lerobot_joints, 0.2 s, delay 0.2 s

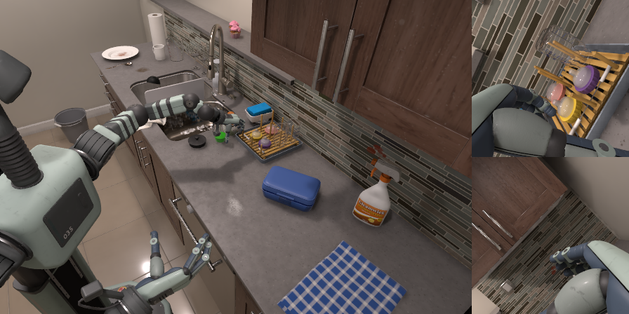R joints 140 61 38 117 -27 -10 23, 486 -96 420, -14 98 15, 99 14 1, 81, tips 13 -10 103, 18 89 104, 3 90 105, -11 90 102. L joints 148 105 48 88 52 36 -91, 423 677 112, 10 28 -95, -79 -56 -25, 72, tips 53 21 91, 17 -68 103, 4 -60 92, -10 -53 86. Torso joints 790. Camera 656 -388 899, -16 74 -65, 98 22 1
{"right_j1.pos": 139.6, "right_j2.pos": 61.2, "right_j3.pos": 37.6, "right_j4.pos": 116.9, "right_j5.pos": -26.6, "right_j6.pos": -10.4, "right_j7.pos": 23.1, "right_grip.pos": 100, "right_thumb_x.pos": 12.5, "right_thumb_y.pos": -10.3, "right_thumb_z.pos": 103.3, "right_index_x.pos": 17.8, "right_index_y.pos": 89.0, "right_index_z.pos": 104.3, "right_middle_x.pos": 3.3, "right_middle_y.pos": 89.6, "right_middle_z.pos": 105.3, "right_ring_x.pos": -10.6, "right_ring_y.pos": 89.9, "right_ring_z.pos": 102.2, "left_j1.pos": 147.6, "left_j2.pos": 105.3, "left_j3.pos": 48.5, "left_j4.pos": 88.1, "left_j5.pos": 51.6, "left_j6.pos": 35.6, "left_j7.pos": -91.0, "left_grip.pos": 89, "left_thumb_x.pos": 52.5, "left_thumb_y.pos": 20.6, "left_thumb_z.pos": 91.4, "left_index_x.pos": 17.3, "left_index_y.pos": -68.1, "left_index_z.pos": 103.0, "left_middle_x.pos": 4.2, "left_middle_y.pos": -60.2, "left_middle_z.pos": 92.0, "left_ring_x.pos": -9.6, "left_ring_y.pos": -52.6, "left_ring_z.pos": 86.2, "t1.pos": 789.7}

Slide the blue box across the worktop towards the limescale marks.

{"right_j1.pos": 139.5, "right_j2.pos": 61.1, "right_j3.pos": 37.6, "right_j4.pos": 116.7, "right_j5.pos": -26.7, "right_j6.pos": -10.5, "right_j7.pos": 23.2, "right_grip.pos": 100, "right_thumb_x.pos": 12.5, "right_thumb_y.pos": -10.3, "right_thumb_z.pos": 103.3, "right_index_x.pos": 17.8, "right_index_y.pos": 89.0, "right_index_z.pos": 104.3, "right_middle_x.pos": 3.3, "right_middle_y.pos": 89.6, "right_middle_z.pos": 105.3, "right_ring_x.pos": -10.6, "right_ring_y.pos": 89.9, "right_ring_z.pos": 102.2, "left_j1.pos": 149.3, "left_j2.pos": 98.7, "left_j3.pos": 42.1, "left_j4.pos": 88.2, "left_j5.pos": 52.5, "left_j6.pos": 34.7, "left_j7.pos": -78.6, "left_grip.pos": 96, "left_thumb_x.pos": 76.2, "left_thumb_y.pos": 18.6, "left_thumb_z.pos": 75.0, "left_index_x.pos": 17.3, "left_index_y.pos": -76.5, "left_index_z.pos": 105.2, "left_middle_x.pos": 3.8, "left_middle_y.pos": -72.8, "left_middle_z.pos": 97.8, "left_ring_x.pos": -9.5, "left_ring_y.pos": -64.3, "left_ring_z.pos": 93.4, "t1.pos": 789.8}
